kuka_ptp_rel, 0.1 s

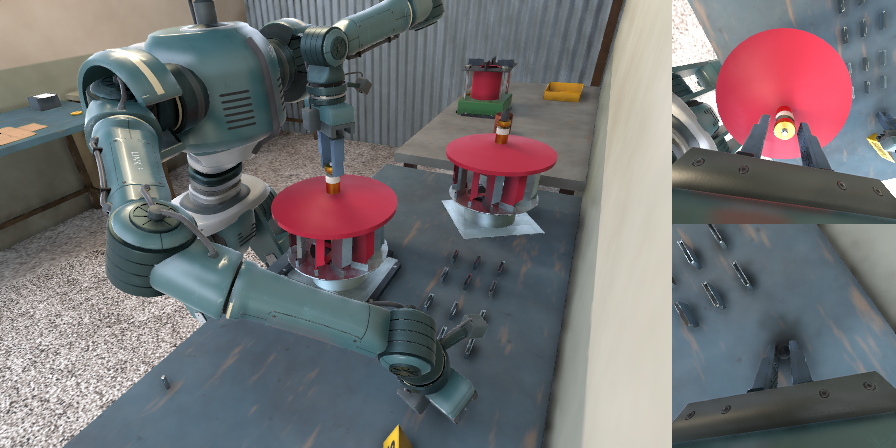R joints 74 37 -100 62 -70 50 -55, 586 -209 17, 15 40 -90, 94 -35 0, 16. L joints 111 16 -94 122 -72 81 161, 282 2 258, 0 -1 -100, 84 -55 0, 40. Torso joints 405. Base. Camera 663 -596 561, -46 72 -52, 86 51 -6

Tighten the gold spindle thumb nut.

R: PTP_REL {A1 0.03, A2 0.03, A3 -0.02, A4 0.08, A5 -0.03, A6 -0.02, A7 0.06}
R: GRIP(0.0)
L: PTP_REL {A1 0.17, A2 0.21, A3 -0.03, A4 0.23, A5 -0.07, A6 -0.13, A7 1.27}
L: GRIP(0.0)
